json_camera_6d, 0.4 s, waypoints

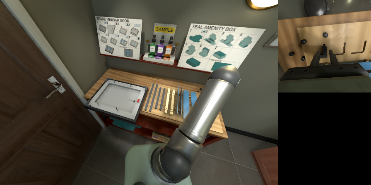R 595 45 810, 0 66 75, -31 72 -63, 30. Base. Camera 698, 0 -66 -75
{"arm": {"position": [0.595, 0.045, 0.810], "rotation": [0.952, 0.231, -0.200, -0.306, 0.718, -0.626], "gripper": 0.030}, "base": [0.000, 0.000, 0.000]}

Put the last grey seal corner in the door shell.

{"arm": {"position": [0.594, 0.064, 0.832], "rotation": [0.952, 0.232, -0.200, -0.306, 0.717, -0.626], "gripper": 0.030}, "base": [0.000, 0.000, 0.000]}
